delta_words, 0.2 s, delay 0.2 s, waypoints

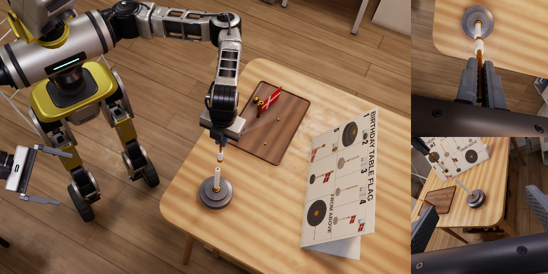R -358 1026 463, 91 40 -6, -19 30 -93, 110. L 51 1067 597, 1 100 0, 89 0 -45, 7. Camera 1434, 1 87 50, 100 -1 0

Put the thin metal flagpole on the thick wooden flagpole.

R away 1 cw 1 L left 5 down 8 near 5 ccw 3 close 7
